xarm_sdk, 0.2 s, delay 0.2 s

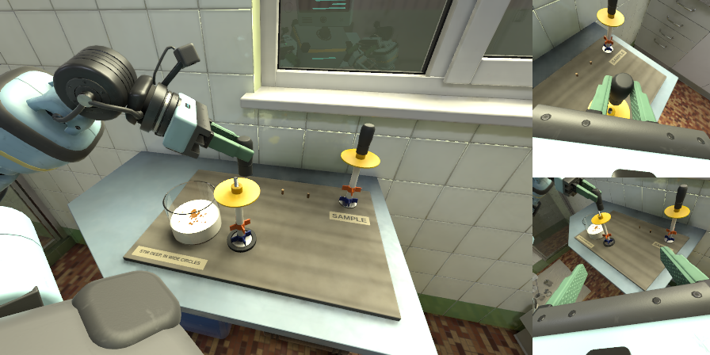R 434 -57 288, 22 89 -39, 98 -21 5, 110. L 446 312 252, 69 -46 -56, -55 -83 0, 28. Base. Camera 214 58 432, 62 54 -58, 66 -75 0
right.set_servo_cartesian([433.7, -56.8, 288.1, 173.4, -66.6, 83.6])
right.set_gripper_position(850)
left.set_servo_cartesian([445.8, 312.3, 252.4, -180.0, -56.3, -33.7])
left.set_gripper_position(219)
base.move(0.0, 0.0, 0.0)

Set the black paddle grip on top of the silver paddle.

left.set_servo_cartesian([440.3, 318.4, 251.4, -179.9, -56.3, -33.7])
left.set_gripper_position(175)
base.move(0.0, -0.2, 0.0)
